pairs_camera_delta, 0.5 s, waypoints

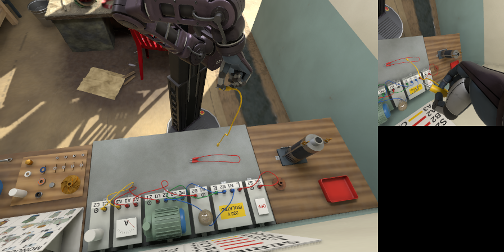R 103 -97 513, -22 87 45, 79 -11 61, 1, tips 14 27 91, 16 45 92, 5 37 53, -8 36 47, -18 35 43. Base. Camera 1026, 3 -45 -89

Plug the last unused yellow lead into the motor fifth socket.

position x=+3 y=+1 z=+0 rotation rx=+0.3 ry=+0.4 rz=-0.4 grip=-1 thumb thumb_x=+3 thumb_y=+22 thumb_z=-15 index index_x=+7 index_y=-26 index_z=-27 middle middle_x=+0 middle_y=+0 middle_z=+0 ring ring_x=+0 ring_y=+0 ring_z=+0 little little_x=+0 little_y=+0 little_z=+0 | base forward=-8 left=-12 turn_left=+0.0
